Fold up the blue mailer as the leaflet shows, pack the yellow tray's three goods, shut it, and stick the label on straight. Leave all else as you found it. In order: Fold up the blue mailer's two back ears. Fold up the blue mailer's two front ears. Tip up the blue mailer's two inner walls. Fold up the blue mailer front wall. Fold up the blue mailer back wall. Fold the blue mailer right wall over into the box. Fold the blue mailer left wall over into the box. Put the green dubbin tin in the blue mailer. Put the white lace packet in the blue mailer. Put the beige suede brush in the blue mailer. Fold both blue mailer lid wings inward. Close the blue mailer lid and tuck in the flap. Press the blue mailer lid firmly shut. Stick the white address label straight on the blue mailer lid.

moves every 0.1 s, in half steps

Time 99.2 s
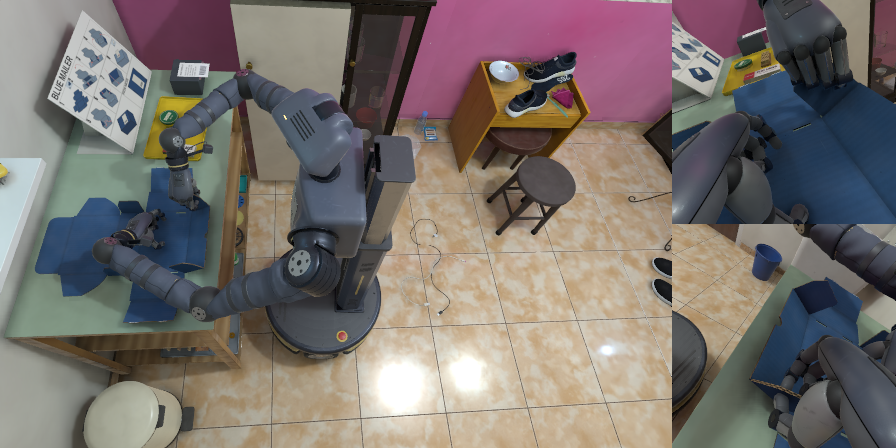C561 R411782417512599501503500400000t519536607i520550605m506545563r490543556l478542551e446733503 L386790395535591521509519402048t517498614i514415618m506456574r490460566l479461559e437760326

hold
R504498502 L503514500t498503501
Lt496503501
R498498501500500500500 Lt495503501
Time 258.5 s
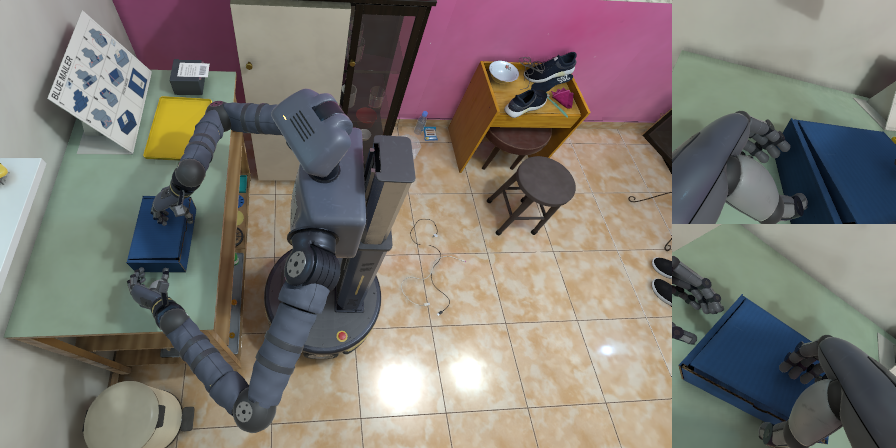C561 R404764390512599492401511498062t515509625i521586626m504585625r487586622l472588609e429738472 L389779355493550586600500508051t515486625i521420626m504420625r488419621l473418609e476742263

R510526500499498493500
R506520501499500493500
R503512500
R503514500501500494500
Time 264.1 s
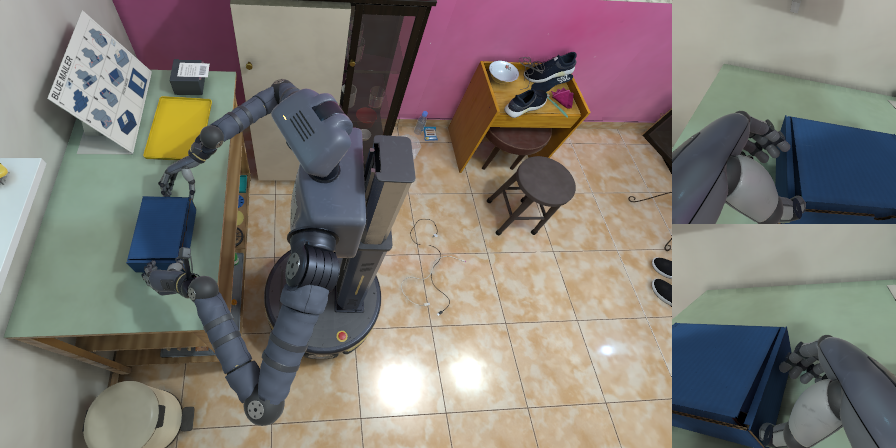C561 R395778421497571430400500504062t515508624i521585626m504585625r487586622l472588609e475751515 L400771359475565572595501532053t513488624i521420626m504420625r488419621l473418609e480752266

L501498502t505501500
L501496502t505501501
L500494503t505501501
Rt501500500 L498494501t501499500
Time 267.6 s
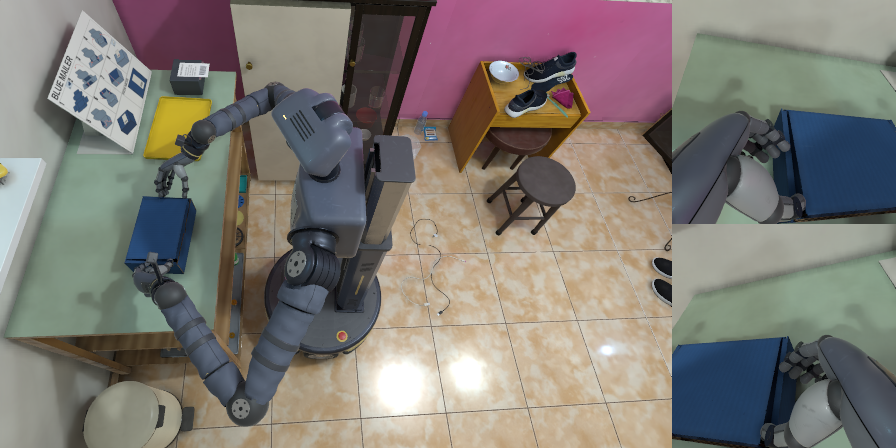C561 R393771418502565424403519515062t513509624i521585625m504585625r487586622l472588609e469752511 L395771358502565576596478516051t514486624i521420625m504420625r488419621l473418609e472744265

R502500499498498501500 L501500502501504502500t508503500
R501498504498494504500t509499500 L501498494501508504500
R500500513499494506500 L502500486501506507500i500499501
R501506520501496507500t502499500 L501508479502504512500t502504500i500497500m500498500r500498500l500497500
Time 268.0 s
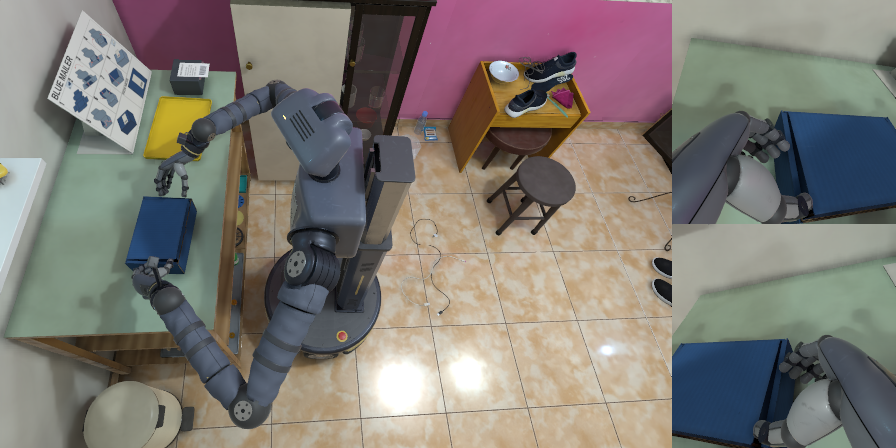C561 R393771420502565424402516510062t522508625i521585625m504585625r487586622l472588609e470750513 L395771356503565576598482511054t521489624i521419625m504420625r488419621l472417609e473743264

R504516518504496512500t495500500 L501518482510504515500t496501500i500498500
R507524512508496517500t494500500 L503528488518504519500t494502500i500496500m500495500r500495500l500496500
R510528503511496517500 L503532495522504521500l500497500
R509526495511496517500 L506532501522506521500l500499501
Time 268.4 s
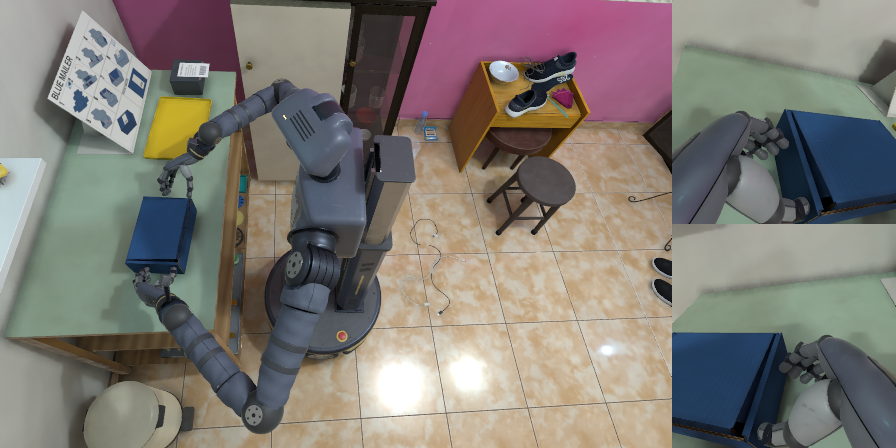C561 R395775422498569427401506508062t516508625i521585625m504585625r487586622l472588609e474751515 L395776354498556583600494507060t516491624i521416625m504415625r488415621l472413609e480744262

R507520492506496511500 L504524505514504514500t499501500l500499500
R504512492502498503500 L501514507
R501506494 L499504506501500502500
hold
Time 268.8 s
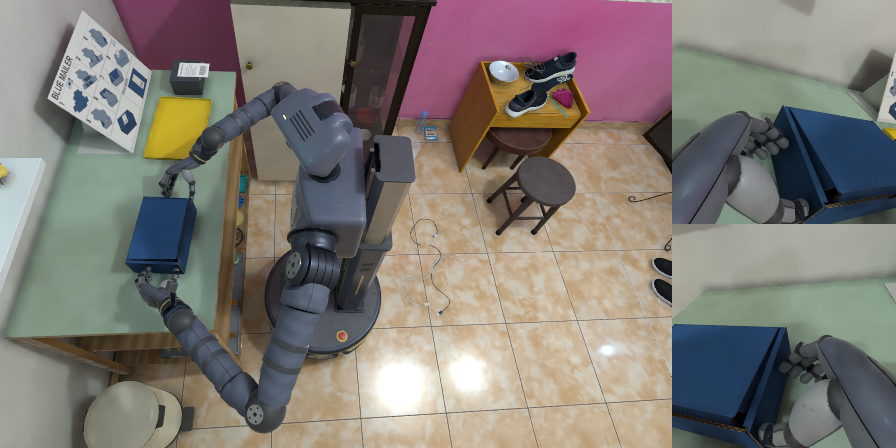C561 R395778421496571429400501507062t515508625i521585625m504585625r487586622l472588609e475753514 L395779355496550586600500505062t515492624i521415625m504415625r488414621l472412609e481745262

hold
hold
R501500494 L502500506
R503500490 L503500508
R503500490t501500499 L503502508t501501500
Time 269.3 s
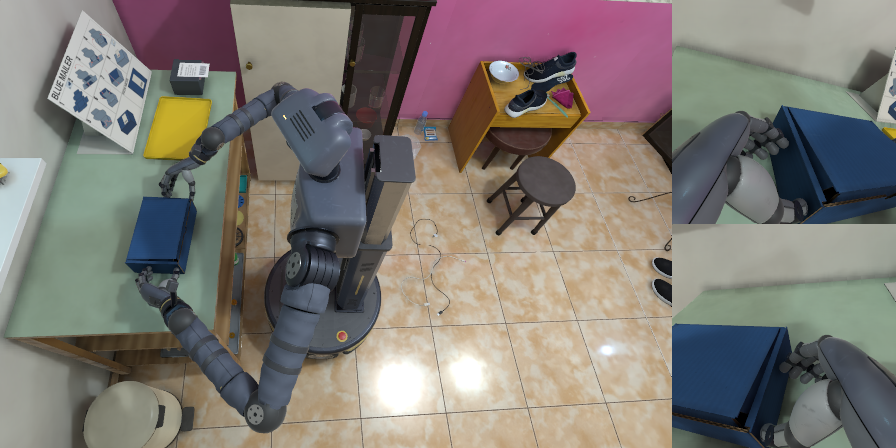C561 R396778420496571430400501507062t513508624i520585625m504585625r487586622l472588609e475753513 L396779356496551586600500505061t514491624i521415625m504415625r488414621l472412609e482746262

R503498490501500502500
R502480486504500502500t503500500i501500500 L501502502502498499500
R501458479508500501500t504500500 L502502496503498498500t503502500
R501436469514498502500t505500500 L501502492t503502501
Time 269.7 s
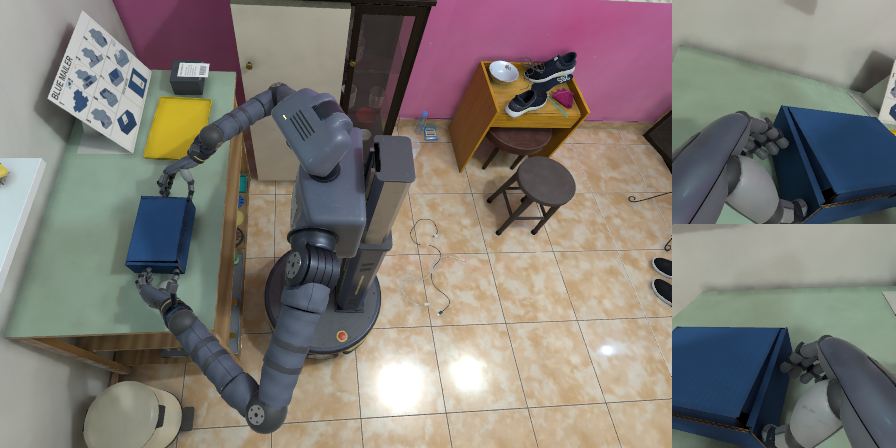C561 R396773418495575434400500507062t512508624i520586625m504585625r487586622l472588609e472753512 L396779354495550587600499506062t513491624i521415625m504415625r488414621l472412609e482745262

R502424460518498501500t506500501i502500500 L500502487504500499500t504502501
R502420450521498501500t507500501e415482457 L502504486506500498500
R501420443521498501500t507500501i502500500 L502504486505500496500t505502500e498478491
R502422438521498501500t508501501i502500500 L502504486505500496500
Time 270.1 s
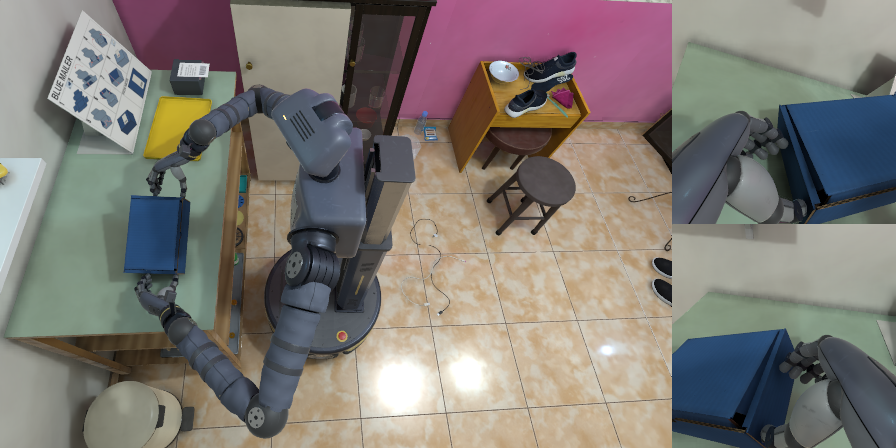C561 R396758411495583445400498506063t512507624i521585625m504585625r487586622l472588609e455749504 L396780350495548588600498507061t512491625i520415625m504415625r488414621l472412609e483741260

R501428433521498501500 L500504487505500496500t506503500i502499500
R502436432521498501500t508501500 L501506489506502498500t507503501i502499501
R502444432521498501500t508502500 L500506490506502498500
R501456440518500501500 L499504493506502498500t508503500e504508502
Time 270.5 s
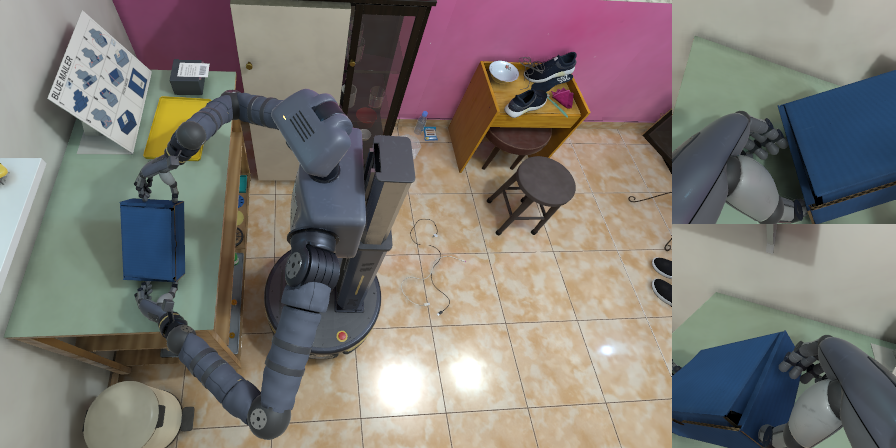C561 R396742396496592461400497503064t515507624i522585625m504585625r487586622l472588609e437740487 L396782346497545589600495506062t513491625i520415626m504415625r488414621l472412609e484741259

R502468450513500500500 L500500497t505503500e504506502
R501480463508500501500t507503500i499500500 L502498499t503496499i501502499m500502500
R501488476506500501500 L501498502503500500500t502489499i501506499m500503500
R502496486 Lt503487499i501508500m500504500
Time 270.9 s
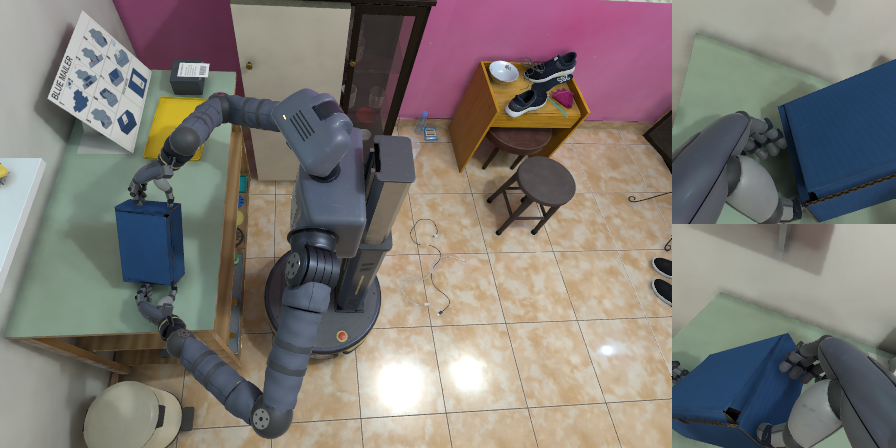C561 R396738390496594466400497503063t518507624i521585625m504585625r487586622l472588609e430734476 L396783345497543590600495506054t512485624i520416625m504417625r488414621l472412609e486742260

R501502494501502502500t504503501 Lt503493500i501505500m500501500
R500504497t503503501 Lt503500500i501502500
Rt502503501 Lt503504501i501500500m500498500
Rt502504500 Lt503505501
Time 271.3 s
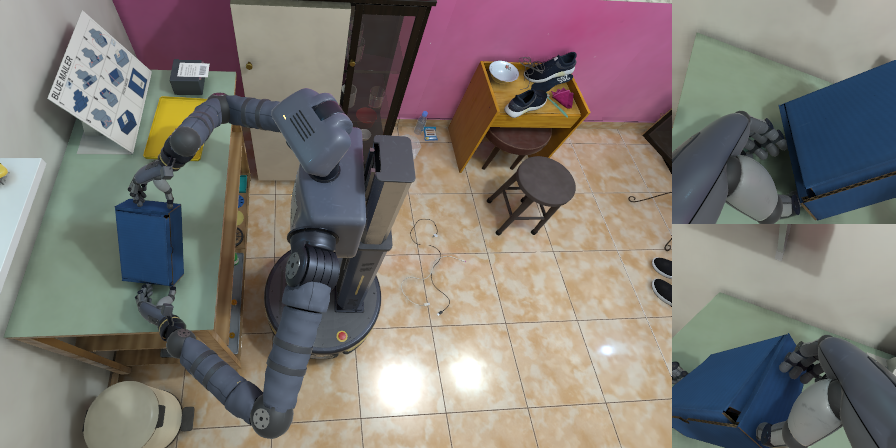C561 R396738390496594467400497503063t517507625i521585625m504585625r487586622l472588609e429734476 L396783345497543590600495506051t512483624i520417625m504417625r488414621l472412609e486742260

Rt502504500 Lt503506501i501499500
R500504500t502504500 Lt503506500m500499500
R500512513496500501500t502504500 L501492507t503506500i501498500
R500524528490502500500t501503500 L500490510498500501500
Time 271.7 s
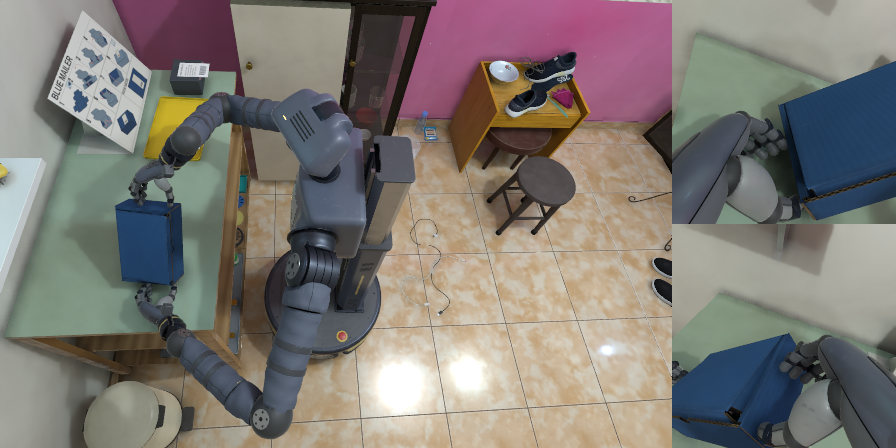C561 R396739392496593465400497503062t516508625i521586625m504585625r487586622l472588609e430735477 L396782345497544590600495506056t512487624i520417625m504416625r488414621l472412609e485742260

R500540546484502500500 L500488516
R500554558482502499500t502503500i500500501 L501488520497500502500m500499500
R501568566479502499500 L500488523497500502500t503504500
R502578567476502499500e599548593 L503486526497500502500
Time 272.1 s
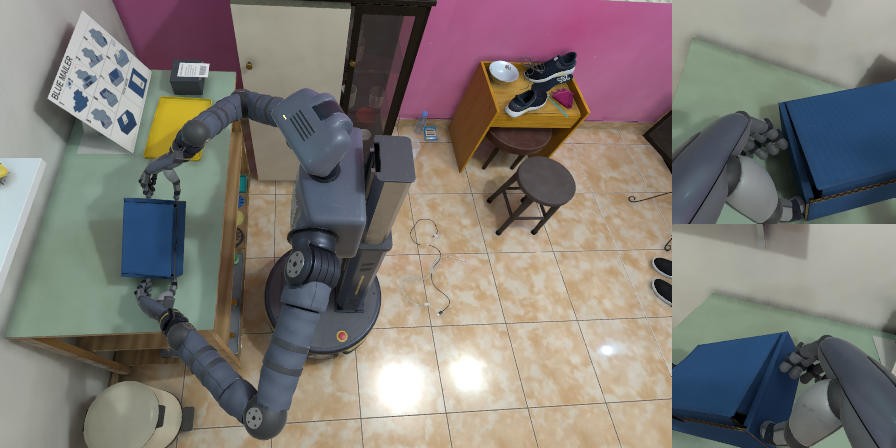C561 R395750405495587452400497505060t514511624i520586626m504585625r487586622l472588609e443745493 L396781349496546589600496507058t511488624i520416625m504415625r488414621l472412609e482738259

R503586562473500498500t503500500e607540586 L502488529495502504500
R502590554473500498500i501499500 L502490529495502504500
R504588543476500499500t505499500 L501494527497502502500
R504582530479500499500t505498500 L500498526498502501500
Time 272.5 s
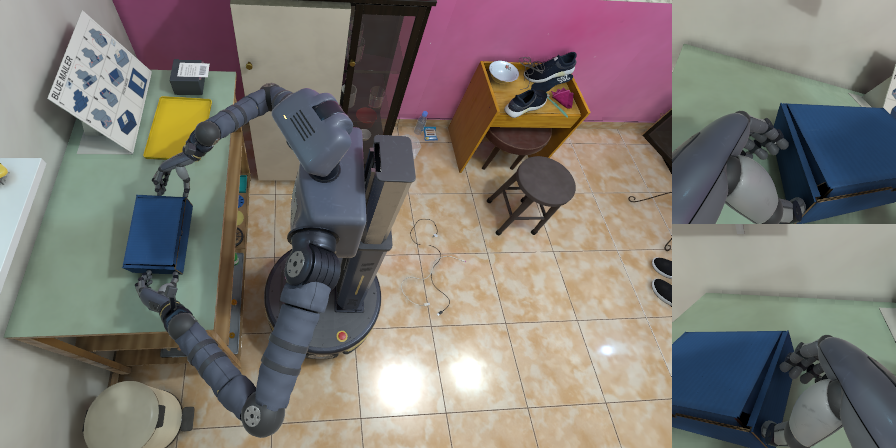C561 R396768417495577437400498506060t513511624i520587626m504585625r487586622l472588609e465751509 L396779353495549587600499506059t512490624i520416625m504415625r488414621l472412609e481740260

R503568520483500498500i502498499 L500500523498500501500
R503552510486500498500t506497500 L502500519498500501500
R502534503489500499500t506497501 L500502513
R503520500t507497500i502498500
